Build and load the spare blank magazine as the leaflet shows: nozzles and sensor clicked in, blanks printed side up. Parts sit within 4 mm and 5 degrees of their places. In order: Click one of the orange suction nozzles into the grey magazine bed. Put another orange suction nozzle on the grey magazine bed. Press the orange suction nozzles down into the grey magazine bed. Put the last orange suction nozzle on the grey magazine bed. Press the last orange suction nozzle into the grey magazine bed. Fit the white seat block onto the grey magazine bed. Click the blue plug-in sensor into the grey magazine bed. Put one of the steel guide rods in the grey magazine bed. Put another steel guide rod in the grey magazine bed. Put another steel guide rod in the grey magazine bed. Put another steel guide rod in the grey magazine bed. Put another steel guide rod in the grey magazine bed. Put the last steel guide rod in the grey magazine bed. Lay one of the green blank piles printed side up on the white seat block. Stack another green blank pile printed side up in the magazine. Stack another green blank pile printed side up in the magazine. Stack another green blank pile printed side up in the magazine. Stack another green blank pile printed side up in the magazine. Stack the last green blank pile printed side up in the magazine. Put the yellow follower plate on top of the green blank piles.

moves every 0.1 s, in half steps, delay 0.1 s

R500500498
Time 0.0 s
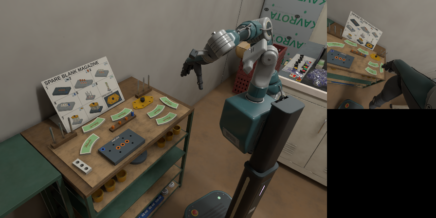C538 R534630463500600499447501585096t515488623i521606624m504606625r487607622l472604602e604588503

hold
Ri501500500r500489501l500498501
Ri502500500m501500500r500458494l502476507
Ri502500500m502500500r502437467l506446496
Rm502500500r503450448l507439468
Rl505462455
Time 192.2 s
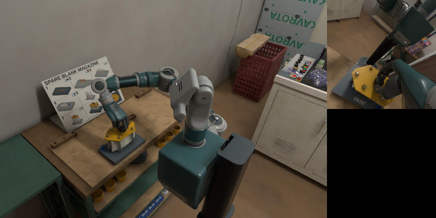C538 R457698463501600500577499436021t516528624i524565625m506564625r490543556l478542551e511650499

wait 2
R500496498
R501494496500498500500
R501496496500496500500t500514497m500494498
R503498497500494500500
hold
R501502496t500511497i499494498m500495498
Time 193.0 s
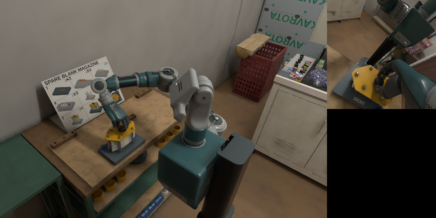C538 R457698463502600500578499438021t516528624i524565625m506564625r490543556l478542551e511650499

R501500496t500504499i499498499m500498499
Rt500499500i500501500m500501500
R500498498t500499500i500501500m500501500
Rt500498500i500502500m500502500
Rt500498500i500502500m500502500
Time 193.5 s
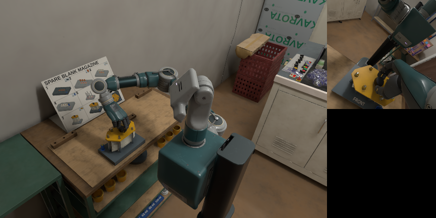C538 R457698463501600500579499438025t516526625i524566625m506566626r490543556l478542551e511651499

R501496496t500495500i500506500m500506500r500499501l500499501
R499482496t500495500i500506500m500506500r500499502
R500464498r500500505l501498505
R506438501r500499504l501499504
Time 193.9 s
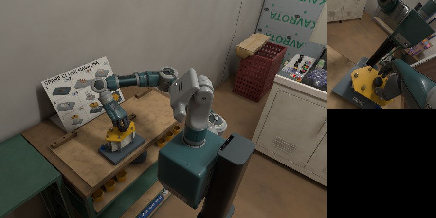C538 R457695463502600500578499438036t515521625i524572625m506572626r490542557l478541552e511650499

R515420507502504500500i499500500r500499507l501498504e513458499
R532418520502516500500l500500504e540460513
R548428531502528500500r500499504l500500504e564468525
R559438540500532502500r500500502l500500502e577476530
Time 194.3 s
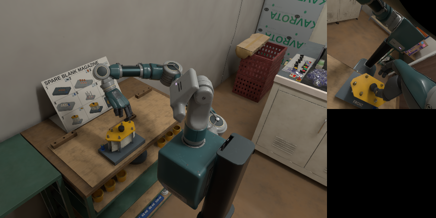C538 R461680466501600501574500432037t515520625i524573625m506573626r490541564l479539558e515643499

R559442540500530502500l500500501e576480525
R547454529500524500500e558488517
R531468517500516500500e539490509
R515484507e520496504
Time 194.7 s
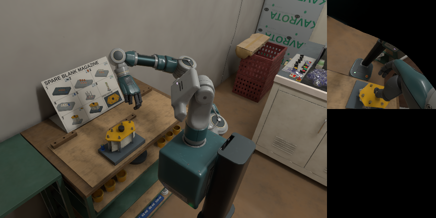C538 R472669474500600500559500419037t515520625i523573625m506573626r490541566l478539559e530638505

hold
hold
hold
hold
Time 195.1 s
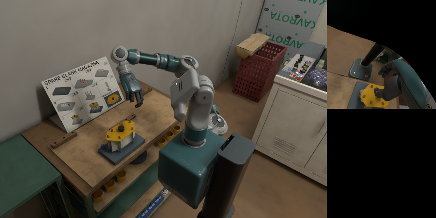C538 R473668475500600500558500418037t515520625i523573625m506573626r490541566l478539559e533638505

hold
hold
hold
hold
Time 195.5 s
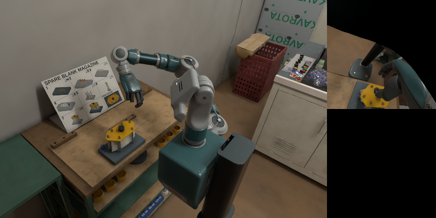C538 R473668475500600500558500418037t515520625i523573625m506573626r490541566l478539559e533638505

hold
hold
hold
hold
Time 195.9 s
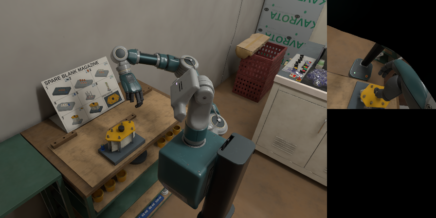C538 R473668475500600500558500418037t515520625i523573625m506573626r490541566l478539559e533638505

done
